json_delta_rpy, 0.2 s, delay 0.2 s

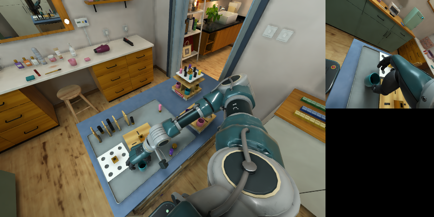R 362 -96 87, -1 0 -100, 34 94 0, 55, tips 15 12 124, 24 81 126, 6 81 125, -10 41 66, -21 39 60. Base. Head -39 48. Camera 158 -54 716, 50 -42 -76, -63 -78 2

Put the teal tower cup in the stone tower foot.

{"arm": {"position": {"x": 0.1, "y": 0.5, "z": -0.7}}}
